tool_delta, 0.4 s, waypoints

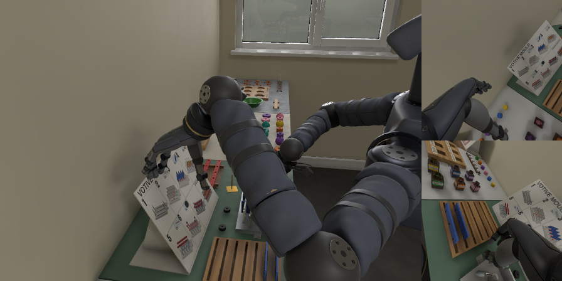R 163 695 975, 1 100 1, -89 1 -46, 6, tips 15 32 124, 15 61 126, 6 44 74, -10 41 66, -21 39 59. L -66 386 672, 0 100 0, 85 0 -52, 96, tips 15 12 123, 21 -106 124, 4 -106 125, -13 -107 122, -28 -104 102. Base. Camera 813, 0 41 91, 100 1 0

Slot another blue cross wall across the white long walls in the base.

R587551510499500554501t500500500i500499500m500500500r500500500l500500500 L499500500500500500500
